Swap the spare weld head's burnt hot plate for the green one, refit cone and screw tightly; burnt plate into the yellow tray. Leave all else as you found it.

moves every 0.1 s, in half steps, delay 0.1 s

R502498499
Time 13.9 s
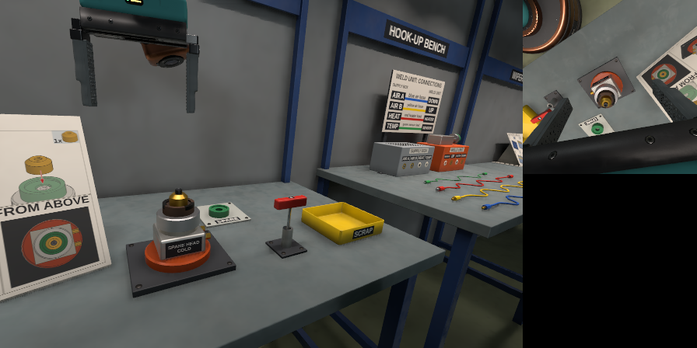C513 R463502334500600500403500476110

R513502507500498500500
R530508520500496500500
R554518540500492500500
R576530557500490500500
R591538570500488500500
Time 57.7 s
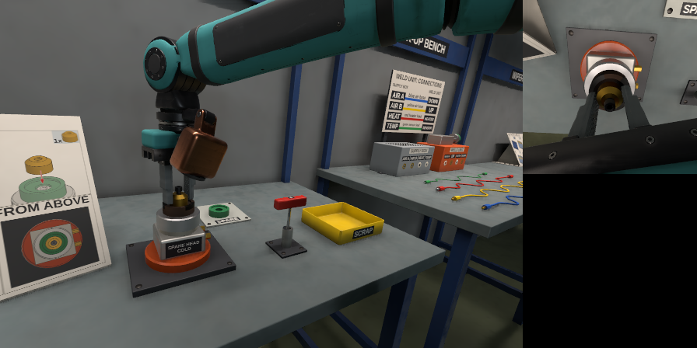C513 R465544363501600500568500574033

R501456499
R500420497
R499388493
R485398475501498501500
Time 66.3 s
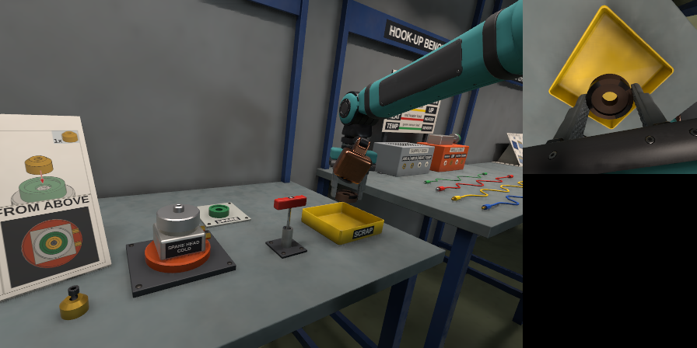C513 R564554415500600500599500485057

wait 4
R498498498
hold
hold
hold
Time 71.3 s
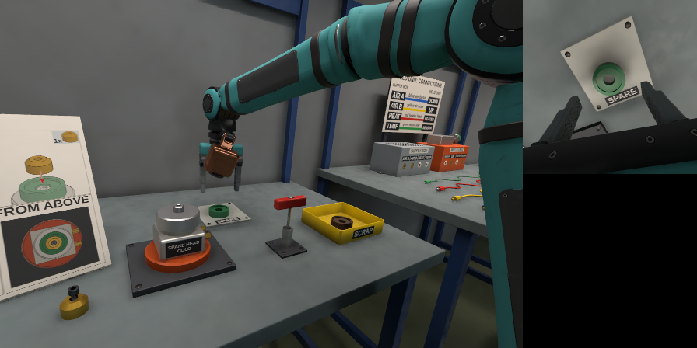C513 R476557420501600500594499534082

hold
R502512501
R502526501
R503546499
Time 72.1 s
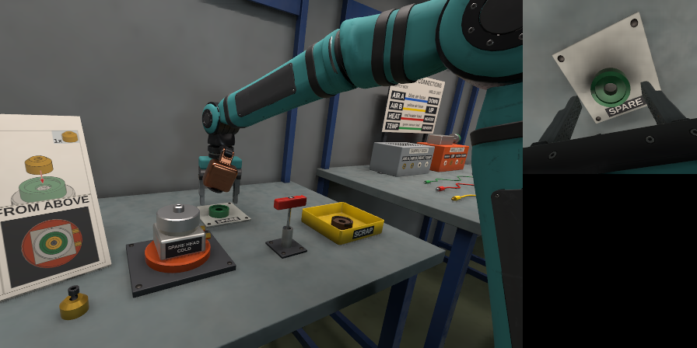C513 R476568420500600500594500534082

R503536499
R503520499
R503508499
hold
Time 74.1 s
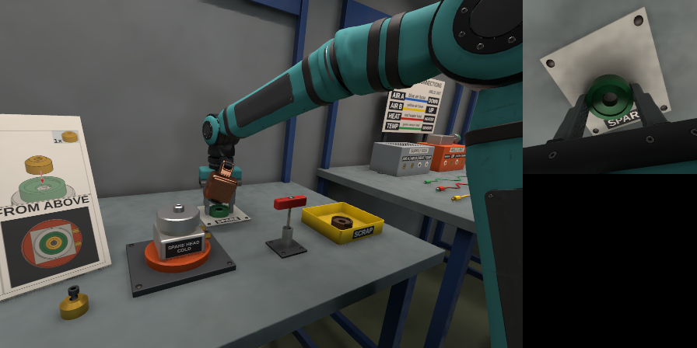C513 R476573419500600500594500534057

R492412451500492500500
R487402423500488500500
R482402404500484500500
R481402396500484500500
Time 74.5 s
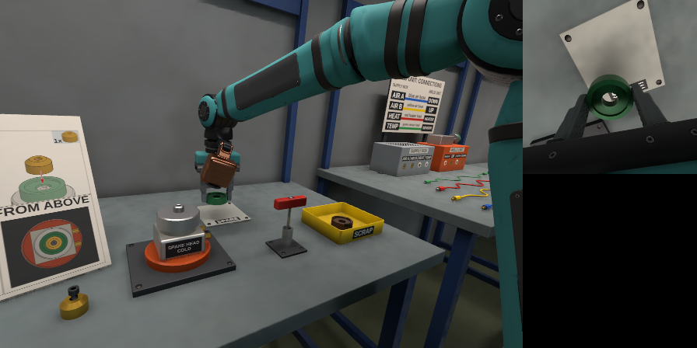C513 R475560412500600500593500538057

R480406392500482500500
R481406391500482500500
R481406391499482502500
R481406392499482502500
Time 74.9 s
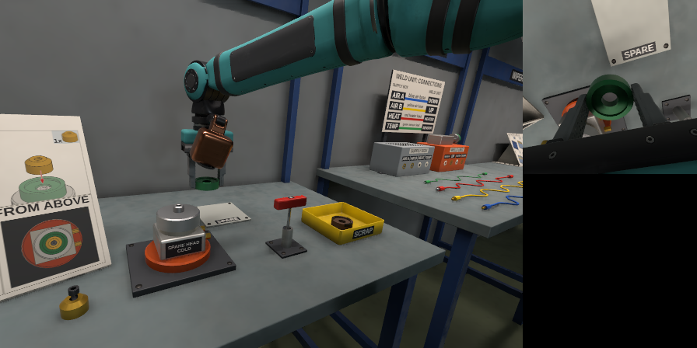C513 R471545394501600500588499547057

R481406392499484502500
R481416390498482499500
R479428384498482499500
R481472393498482499500
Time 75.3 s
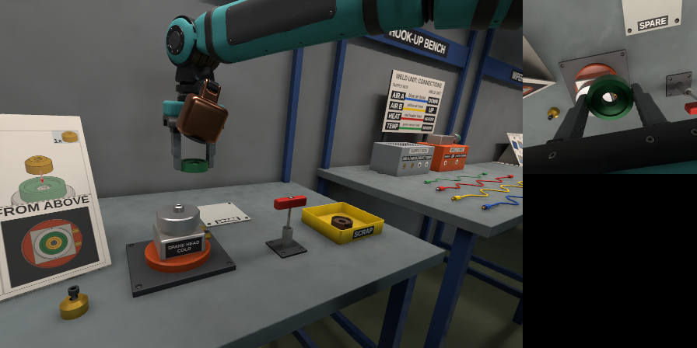C513 R468530377500600500583499555057

R487532416
R493580448499492502500
R496598475
R500576490
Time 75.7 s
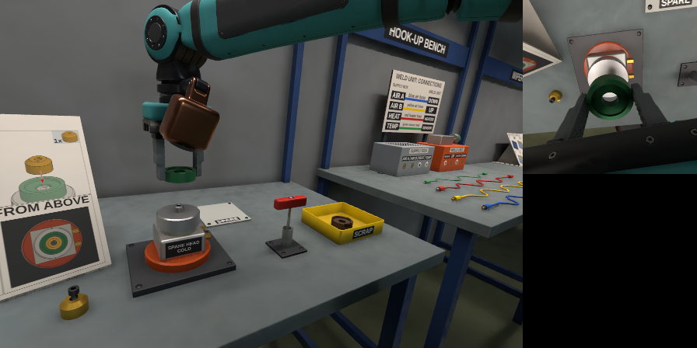C513 R465535364501600500579499561057

R502544494
R502516497
hold
hold
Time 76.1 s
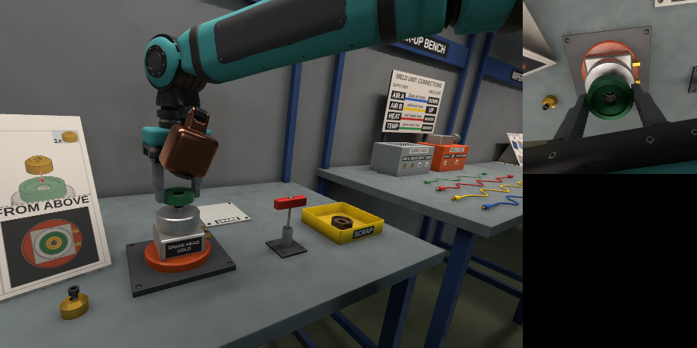C513 R465543363500600500579500561057

hold
R502508501
R502518501
R502528501
R501528498
hold
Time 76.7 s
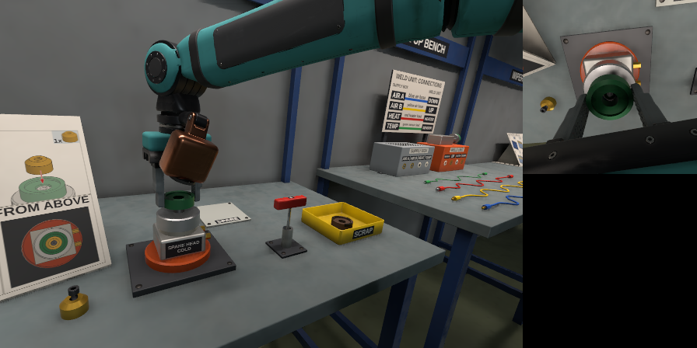C513 R465546363500600500579500561057

R501510498
hold
hold
R503500500500500500521
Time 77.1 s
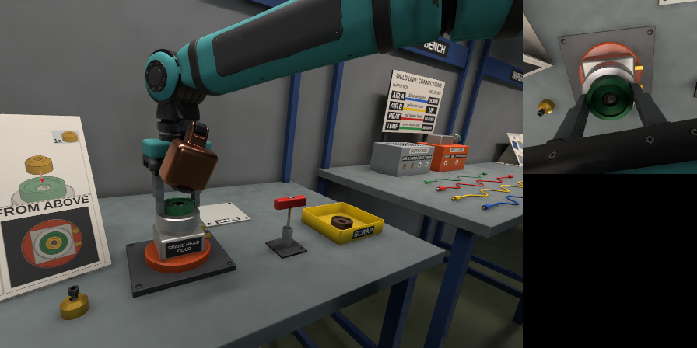C513 R465549363500600500579500561057

hold
hold
hold
R501484498
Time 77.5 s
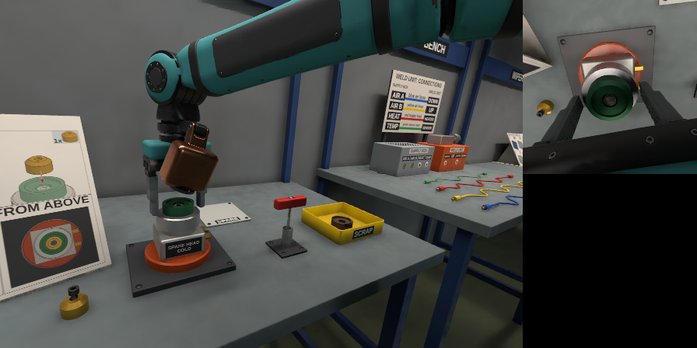C513 R465549363500600500579500561078

R501462498
R499434494
R496406489500498500500
R484396472500494500500
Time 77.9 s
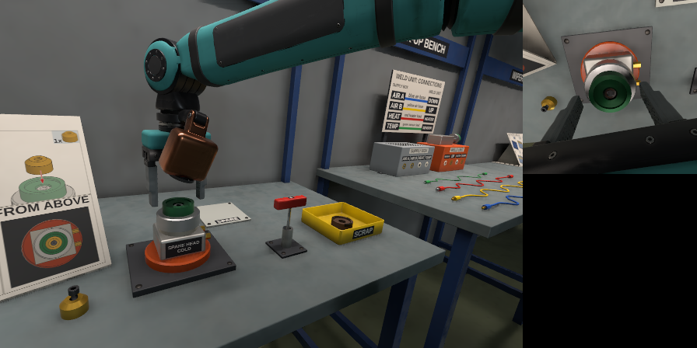C513 R465543363500600500579500561078

R470402451500488500500
R453436430500484500500
R441482414500482500500
R436526408500480500476
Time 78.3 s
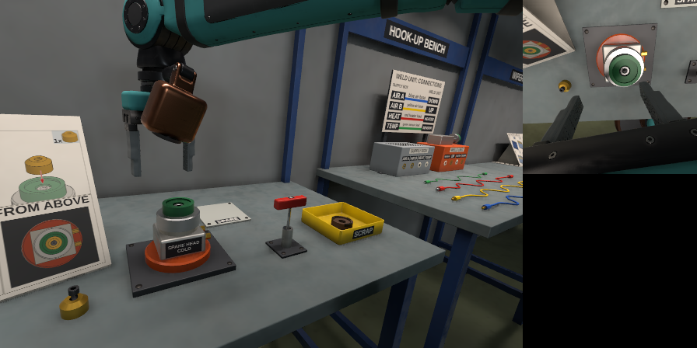C513 R459529355500600500575500566078

R436554407500480500500
R438568411500480500500
R441574412499482501500
R443578416499482501500
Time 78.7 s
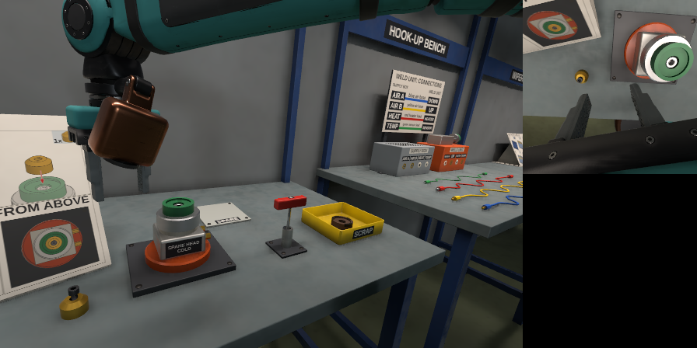C513 R449537341501600500567499574054

R447582419499482501500
R457584434498486501500
R472580456498490501500
R486564475
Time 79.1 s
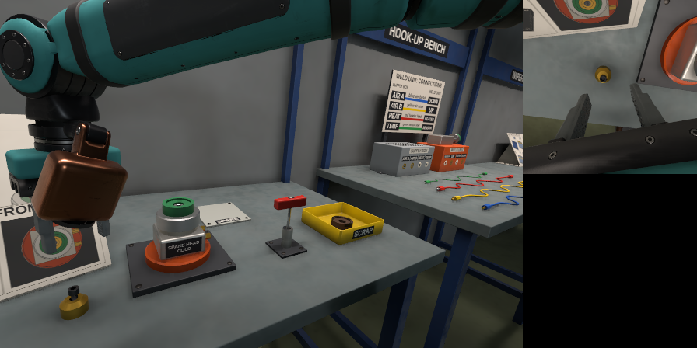C513 R440551328501600500560499580054

hold
hold
R503500498
hold
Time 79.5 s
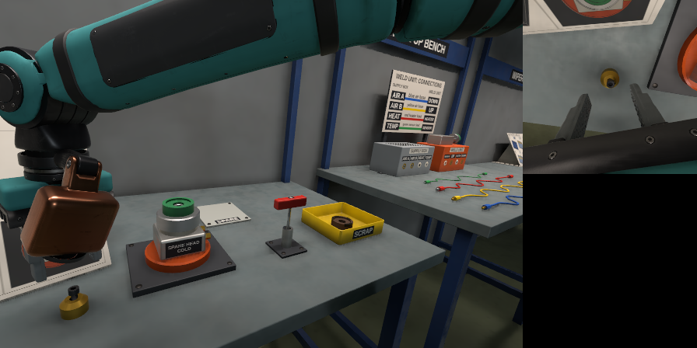C513 R439558327500600500559500581054

hold
R502510499
R502526499
R502544499
R502556499
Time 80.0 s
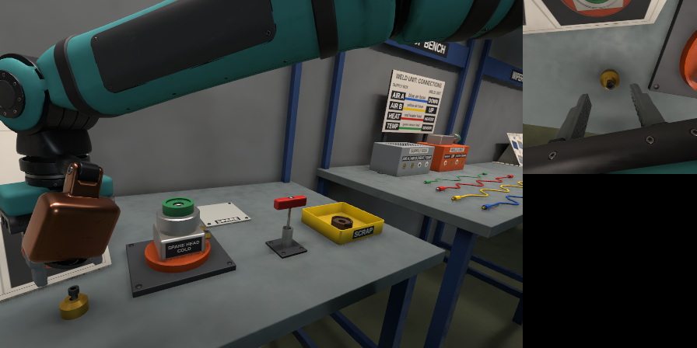C513 R439560327500600499559500581054

R502560499
R502560499
R502548499
R503536498
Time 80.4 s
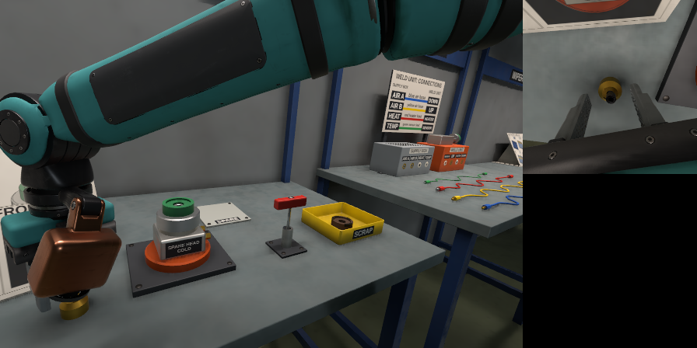C513 R439570327500600500559500581054

R503518498
hold
hold
R503498500
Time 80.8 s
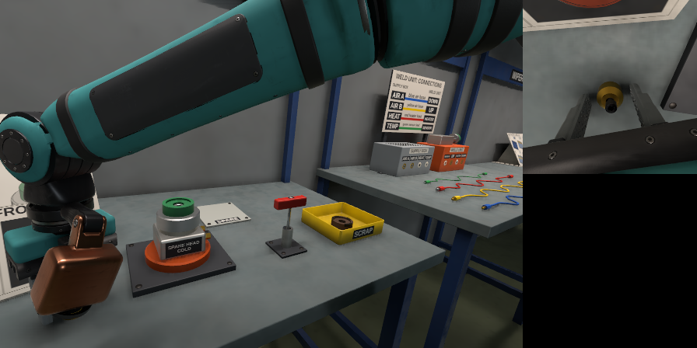C513 R439574327500600500559500581054

hold
hold
hold
R502498499500500500470
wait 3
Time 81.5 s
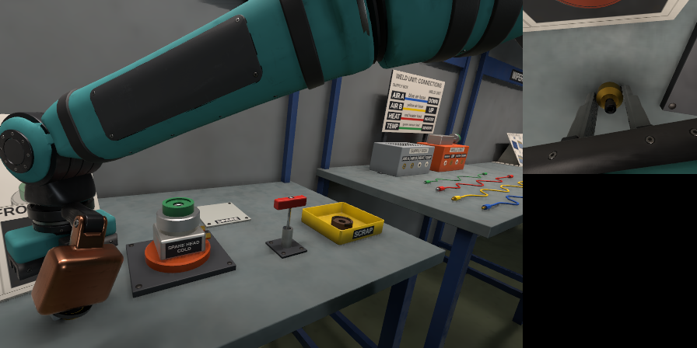C513 R439574327500600499559500581033

R502492499
R502470499
R503440500
R506404505
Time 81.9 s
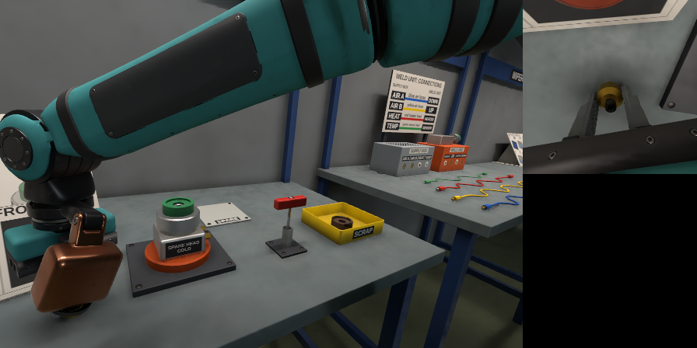C513 R439573327501600499559500581033

R513378515501502502500
R530374538503508500500
R547382560502512499500
R560394580500516500500
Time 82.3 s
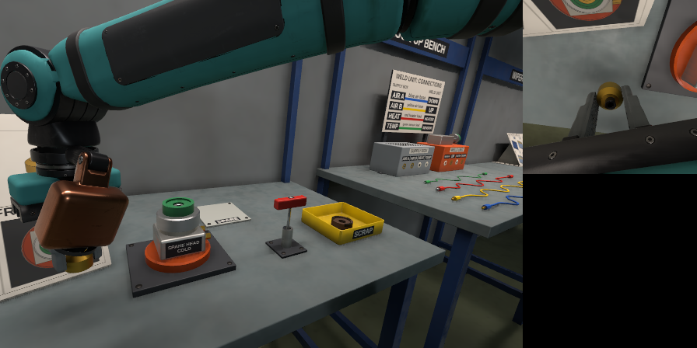C513 R441554330500600500560500580033

R566404588500516500500
R570406592500518500500
R572408593502518499500
R571408594501518499500
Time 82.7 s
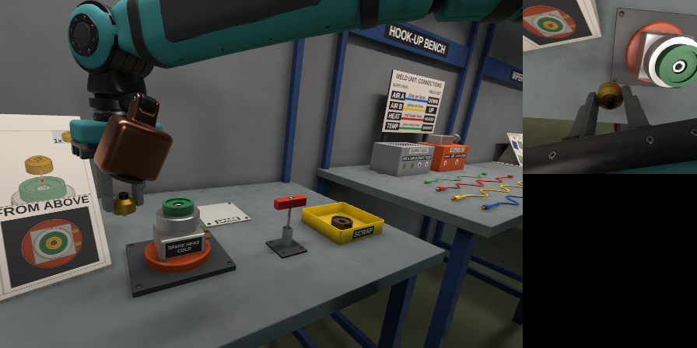C513 R452539344500600499568501574033

R571418592501518499500
R562464582501516499500
R552520567501512499500
R532564542
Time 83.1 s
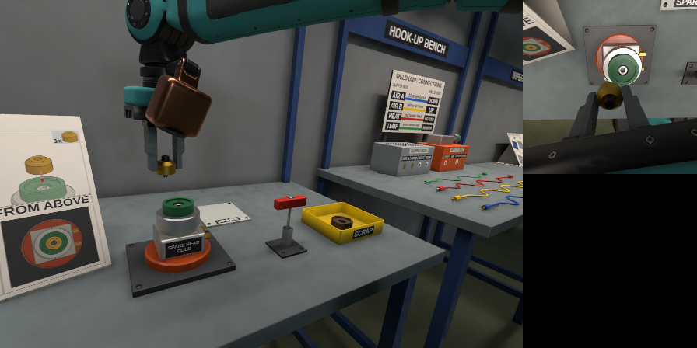C513 R462528359500600499574500567033

R518578521502504501500
R508558507502502501500
hold
R503508497
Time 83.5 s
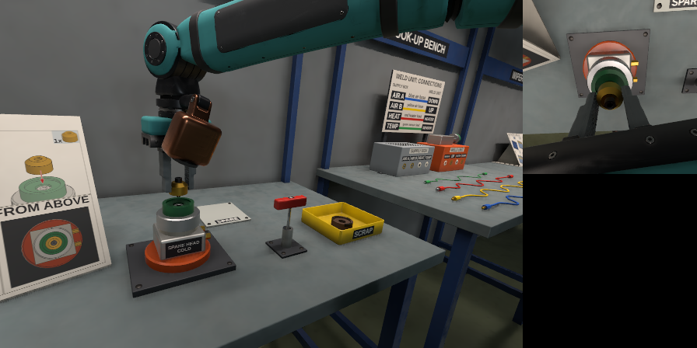C513 R465540363500600500576500565033

hold
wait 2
R501502498
R503506500
R503512500
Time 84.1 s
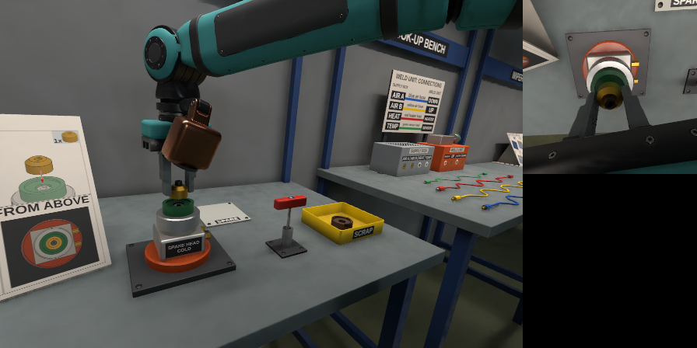C513 R465540363500600500576500565033

R503514500
R503514497
R503512497
R503508497
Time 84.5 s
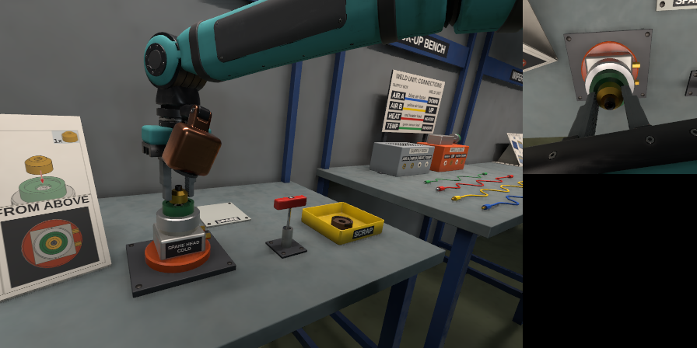C513 R465543363500600500576500565033

hold
hold
hold
R501498498500500500517
hold
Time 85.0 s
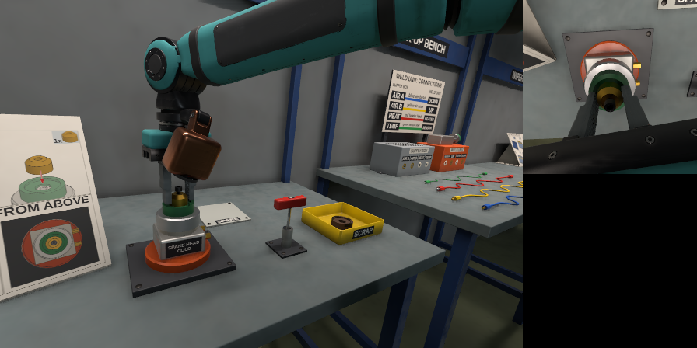C513 R465544363500600500576500565033

hold
hold
R503490500500496500492
R503480500500490500500
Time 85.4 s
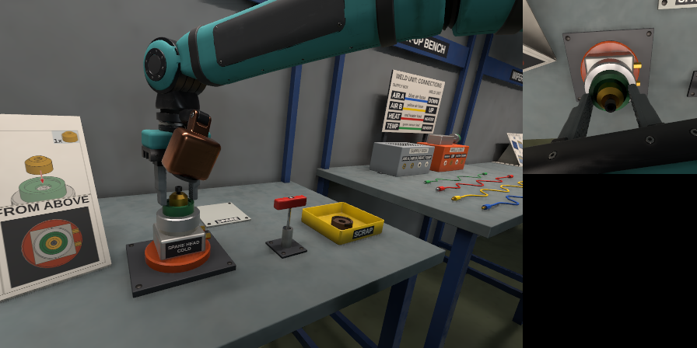C513 R465545363500600500576500565050

R503470500500484500500
R503464500500480500500
R503468497500482500500
R501478499
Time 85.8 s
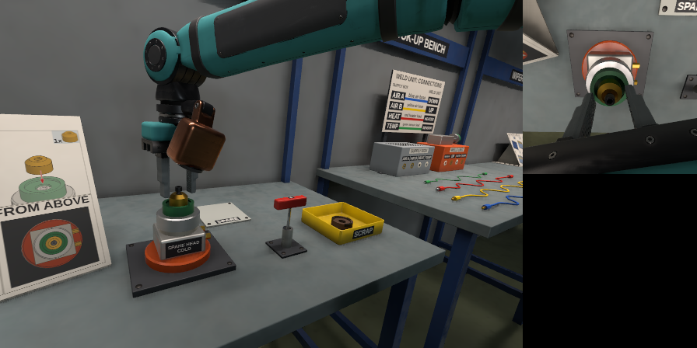C513 R465540363501600500570500571042

hold
hold
hold
R503498497500500500466
hold
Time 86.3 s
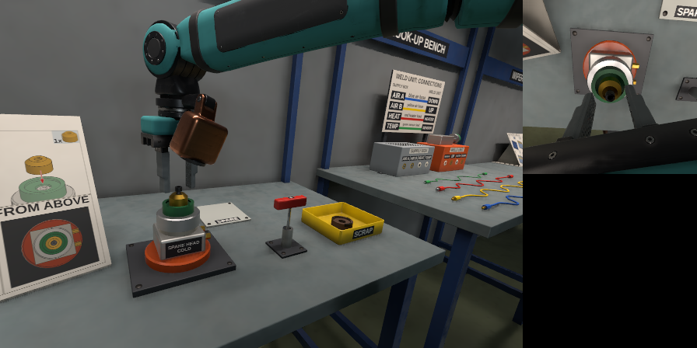C513 R465539363501600500567500574042

hold
hold
R501498499501508501500
R501498499501546501500
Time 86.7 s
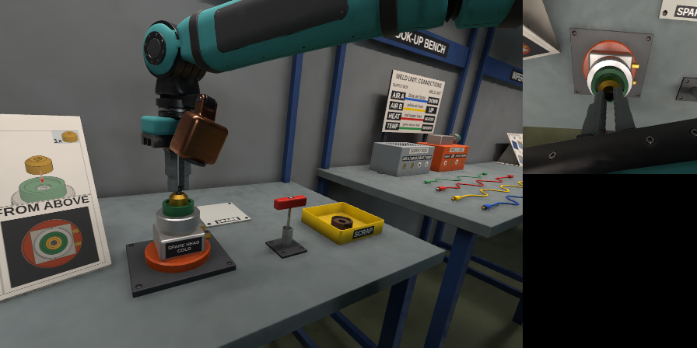C513 R465539363501600500567500574012

R501498499500590500500
R501498499500624500500
R501498498500638500500
R501498498500642500500
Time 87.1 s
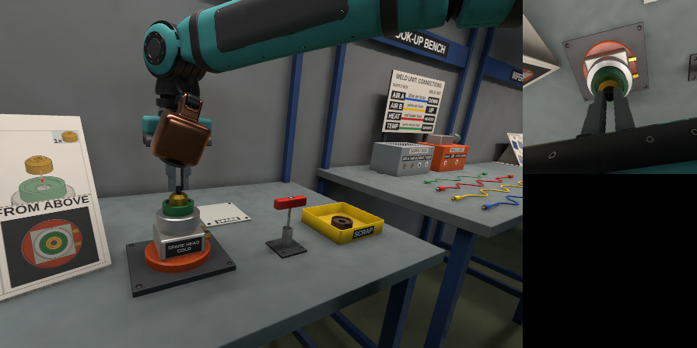C513 R465539363501600500590499543012

R502498499500644502500
R502498498500644502500
R502498498502644502500
R501498497503644501500
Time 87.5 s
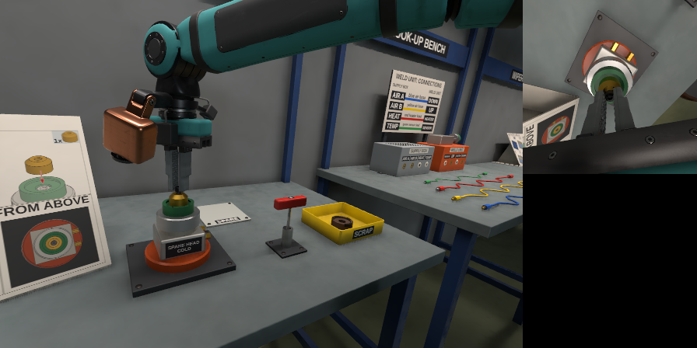C513 R465539363501600499593499464012

R502498499501644502500
R501498499501644501500
R501498498500644500500
R501498498500644500500
